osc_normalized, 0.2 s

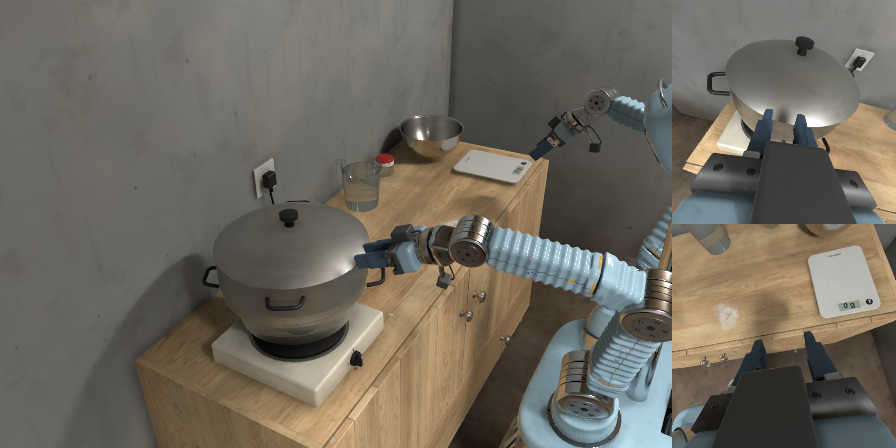R 377 -402 913, 64 0 -77, -1 -100 -1, 56. L 481 395 1006, 92 10 -38, 11 -99 0, 32. Camera -56 1297 1735, 47 -71 -53, -85 -53 -5

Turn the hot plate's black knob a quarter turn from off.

[-0.002, -0.001, 0.000, 0.000, 0.000, 0.000, -0.19, -0.133, 0.037, -0.245, 0.002, -0.039, -0.034, 0.32]
